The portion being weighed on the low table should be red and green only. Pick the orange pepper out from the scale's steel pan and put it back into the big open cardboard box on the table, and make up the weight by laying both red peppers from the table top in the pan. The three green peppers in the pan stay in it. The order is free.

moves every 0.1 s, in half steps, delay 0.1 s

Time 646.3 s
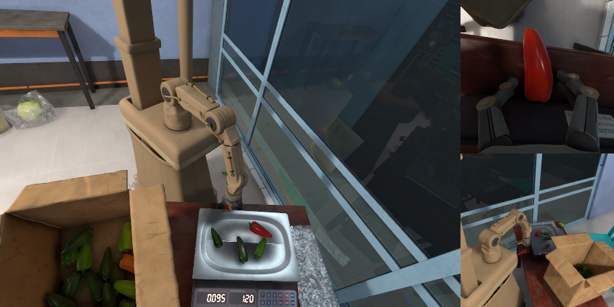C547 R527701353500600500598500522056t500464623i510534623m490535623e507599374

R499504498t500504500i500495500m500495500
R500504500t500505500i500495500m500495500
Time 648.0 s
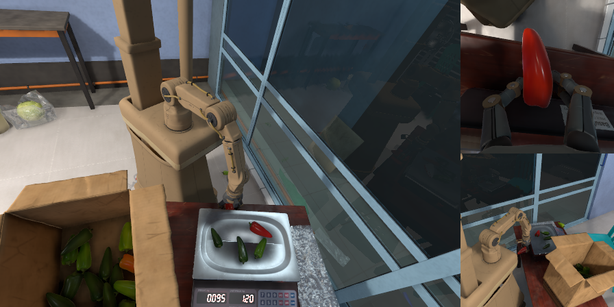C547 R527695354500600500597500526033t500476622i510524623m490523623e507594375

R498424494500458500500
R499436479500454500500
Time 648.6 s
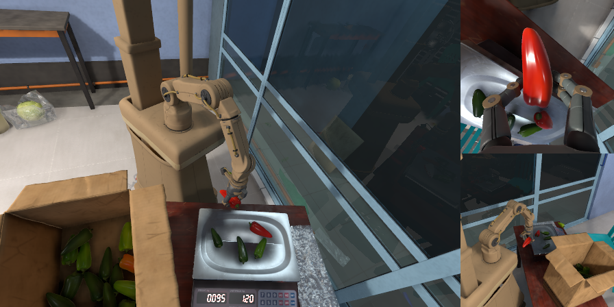C547 R527673348500600500574500568033t500476622i510524623m490523623e501580377

R499472432500454500500
R501476432498456501500
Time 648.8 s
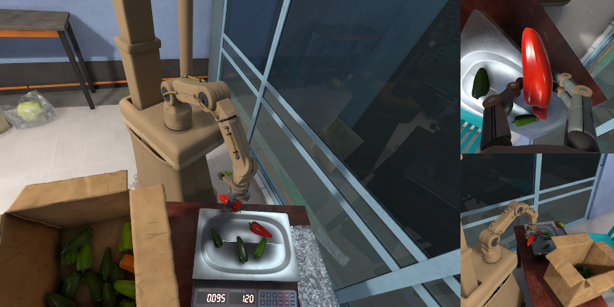C547 R528670341500600500560499580033t500476622i510524623m490523623e500582374

R500480436498460501500
R501484451500470500500
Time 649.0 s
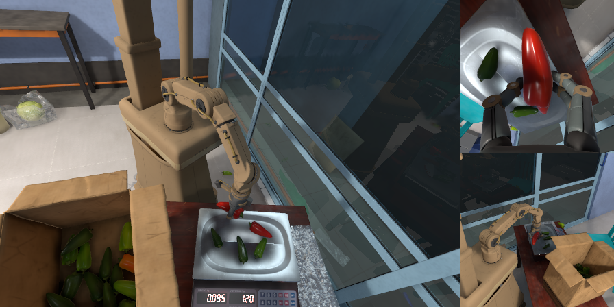C547 R528667334500600500545500589033t500476622i510524623m490523623e499586372

R501490468500480500500
R500496483
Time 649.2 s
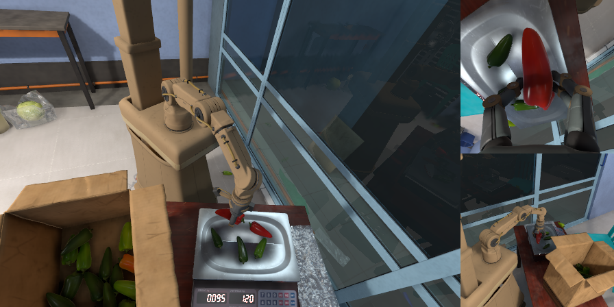C547 R528665328500600501534499594033t500476622i510524623m490523623e499591369

R500498494
hold
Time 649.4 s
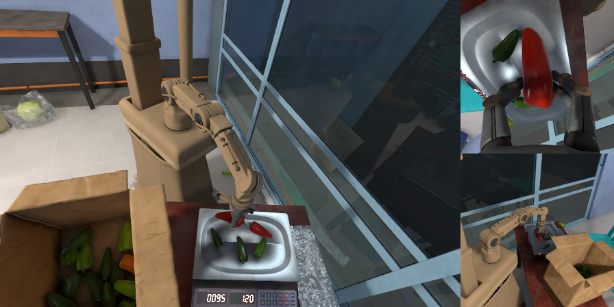C547 R528665326500600501530499595033t500476622i510524623m490523623e499594368

hold
R500514500
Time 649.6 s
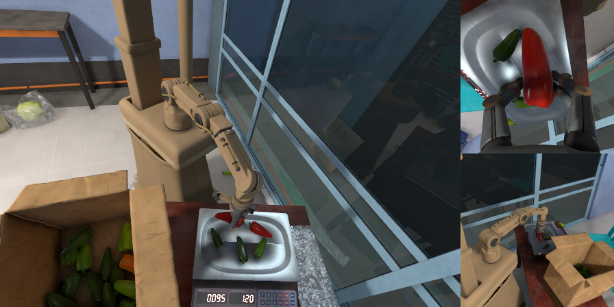C547 R528665326500600501530499595033t500476622i510524623m490523623e499594368

R500530500
R500542500
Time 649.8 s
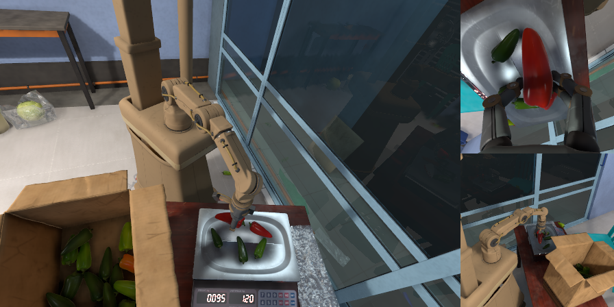C547 R528667326500600501530500595033t500476622i510524623m490523623e499595368

R499550498
R499542498
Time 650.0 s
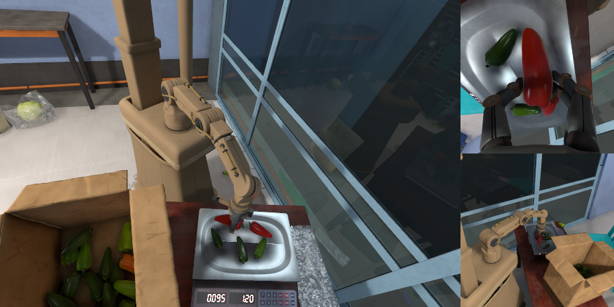C547 R528672326500600501530499595033t500476622i510524623m490523623e499598368

R500530500t500507499i500494499m500495499
R500516500t500502500i500498500m500498500
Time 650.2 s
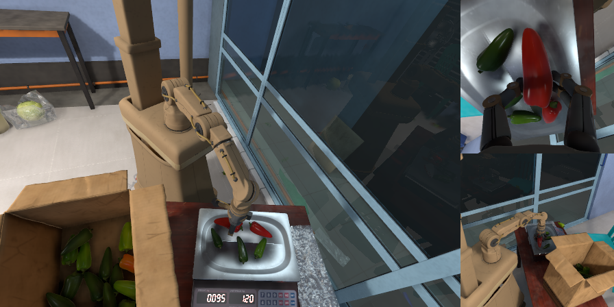C547 R528676326500600501531499595033t500476622i510524623m490523623e499602368

R499506498t500499500i500501500m500501500
R499504498t500499500i500501500m500502500
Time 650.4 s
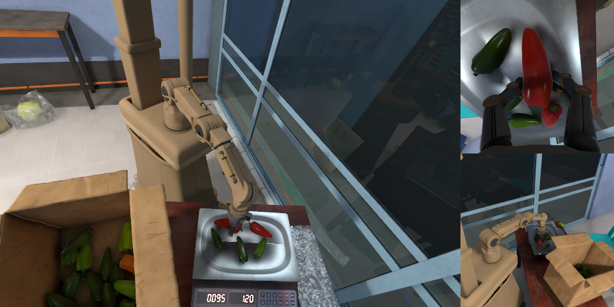C547 R528678326500600501530500595034t500475622i510524623m490523623e500603368

Rt500499500i500502500m500502500
Rt500498500i500502500m500503500
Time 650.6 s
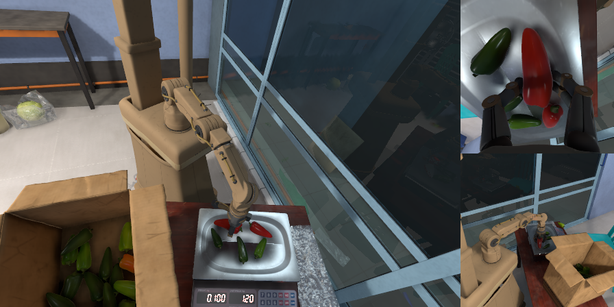C547 R528678326500600500530500595037t500474622i510525623m490524623e500604368

Rt500494500i500506500m500506500
Rt500489500i500511500m500511500
